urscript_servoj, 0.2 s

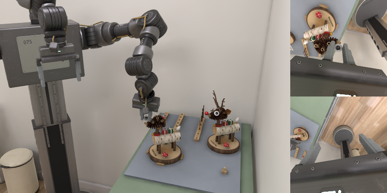R joints 142 -11 -138 83 -34 57 -169, 527 4 1353, 0 0 -100, 0 -100 0, 110. L joints 109 30 -135 94 -72 26 -75, 478 351 1101, -33 14 -93, -63 -77 11, 23. Torso joints 920. Base. Camera 1471 -126 1662, -83 40 -38, 44 90 -2
servoj([2.4848, -0.1848, -2.3999, 1.4516, -0.5944, 0.9942, -2.9513]) # right
rq_move(0) # right
servoj([1.8956, 0.5199, -2.3522, 1.6364, -1.2551, 0.4620, -1.3097]) # left
rq_move(202) # left
set_torso([0.920])
set_base([0.000, 0.000, 0.0000])

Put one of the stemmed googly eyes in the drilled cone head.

servoj([2.4841, -0.1846, -2.4009, 1.4507, -0.5941, 0.9945, -2.9522]) # right
servoj([1.8917, 0.5123, -2.3607, 1.6025, -1.2569, 0.4727, -1.3366]) # left
rq_move(213) # left
set_base([0.000, 0.000, 0.0002])
